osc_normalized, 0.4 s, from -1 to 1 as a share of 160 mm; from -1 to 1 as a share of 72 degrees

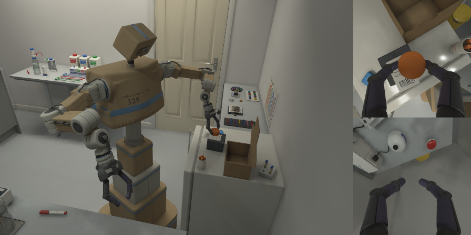R 533 -487 298, 50 0 -87, 0 100 -1, 29, tips 0 -23 146, 0 23 146. L 403 340 151, 43 0 -90, -1 -100 0, 50, tips 0 33 145, 0 -33 146. Base. Camera 1063 -837 991, -56 67 -49, 75 66 4

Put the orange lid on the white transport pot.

[0.005, 0.001, -0.002, 0.000, 0.000, 0.000, 0.54, 0.000, 0.000, 0.000, 0.000, 0.000, 0.000, 0.050, -0.169, 0.023, 0.000, 0.001, -0.031, 0.44, 0.000, 0.000, 0.000, 0.000, 0.000, 0.000, 0.000, 0.000, 0.000]
